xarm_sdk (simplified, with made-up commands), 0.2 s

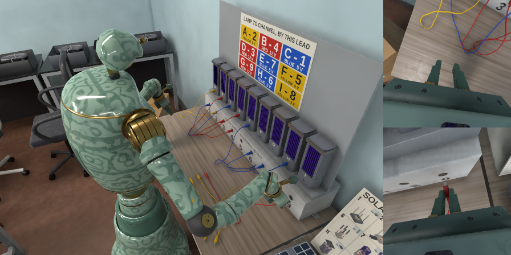R 484 -486 85, 49 -8 -87, -17 -99 -1, 11. L 365 275 156, 38 0 -93, 0 -100 0, 28. Base. Camera -108 -829 981, 38 68 -63, 85 -53 -6
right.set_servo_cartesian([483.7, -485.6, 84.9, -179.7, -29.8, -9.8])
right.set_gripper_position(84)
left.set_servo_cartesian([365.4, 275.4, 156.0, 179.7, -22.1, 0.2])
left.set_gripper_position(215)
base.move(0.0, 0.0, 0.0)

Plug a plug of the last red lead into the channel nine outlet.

right.set_servo_cartesian([486.2, -485.2, 80.1, -179.8, -29.9, -9.7])
right.set_gripper_position(41)
left.set_servo_cartesian([365.2, 275.5, 155.9, 179.7, -22.1, 0.2])
